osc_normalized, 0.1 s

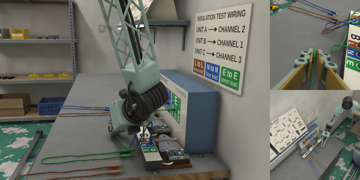R 667 604 26, -22 77 -60, 96 28 0, 10. Base. Camera 618 -262 404, 14 96 -24, 99 -14 1

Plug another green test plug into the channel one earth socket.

[0.004, -0.014, 0.050, 0.000, 0.000, 0.000, 1.00, 0.000, 0.000, 0.000]
